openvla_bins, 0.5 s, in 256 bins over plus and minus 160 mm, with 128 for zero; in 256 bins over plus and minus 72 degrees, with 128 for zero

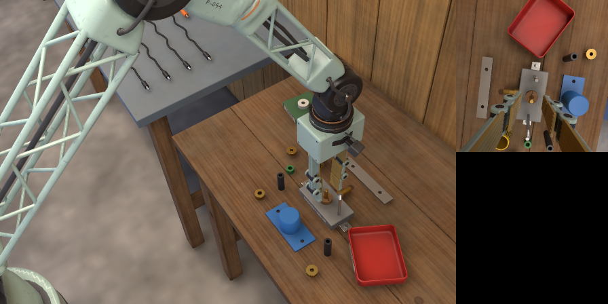R 237 81 1280, 10 64 76, -85 45 -26, 46. Camera 1140, -12 -64 -76

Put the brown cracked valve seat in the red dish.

131 143 147 128 128 128 67
